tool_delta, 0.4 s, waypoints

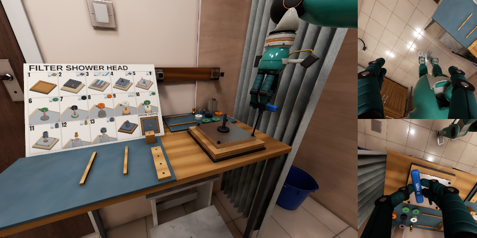R 249 101 371, -2 100 1, -79 -1 -61, 10, tips 0 -13 145, 12 13 146, -12 15 146. L -298 -136 -91, 0 100 0, 62 0 78, 126, tips 0 75 145, 12 -74 147, -12 -74 147. Base. Head -52 22. Camera 253, 0 37 93, 100 0 0

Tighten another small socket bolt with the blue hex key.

R500501500500500523490t500519491i500488495m500481492 L500500500 B500500500
